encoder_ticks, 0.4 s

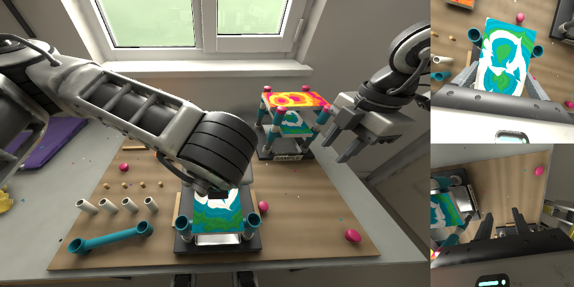R joints 97 74 -81 123 -80 102 -46, 344 -300 209, 0 0 -100, -99 -10 0, 42. L joints 98 9 -92 129 -105 97 -60, 302 -12 168, 41 0 -91, 0 -100 0, 95. Torso joints 368. Base. Head -2 45. Camera 121 -3 464, 71 -3 -71, -4 -100 0
3150,2891,1121,3448,1140,3205,1528,42,3165,2146,1005,3519,855,3146,1364,95,368,0,0,2048,2024,2559

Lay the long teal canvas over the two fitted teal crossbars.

3150,2891,1121,3448,1140,3205,1528,42,3160,2140,995,3514,848,3145,1365,94,368,0,0,2048,2023,2559
